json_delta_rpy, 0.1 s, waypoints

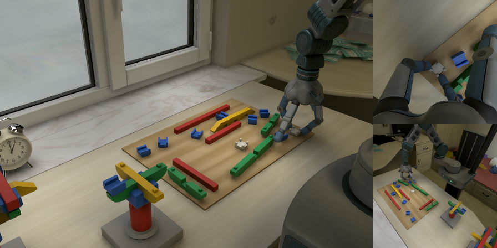R 402 -301 29, 0 0 -100, 99 10 0, 31, tips 0 -24 158, 124 0 138, 0 25 158, -124 0 138. Base. Camera -33 565 568, 63 -59 -51, -68 -73 1

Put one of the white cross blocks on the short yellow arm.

{"arm": {"position": {"x": 0.0, "y": 0.0, "z": -4.0}, "grip": 0.14, "thumb": {"thumb_x": 0.0, "thumb_y": 3.8, "thumb_z": 0.0}, "index": {"index_x": -1.3, "index_y": 0.0, "index_z": 0.8}, "middle": {"middle_x": 0.0, "middle_y": -3.6, "middle_z": -0.1}, "ring": {"ring_x": 0.8, "ring_y": 0.0, "ring_z": 1.0}}, "base": {"forward": -0.1, "left": 0.0, "turn_left": 0.0}}
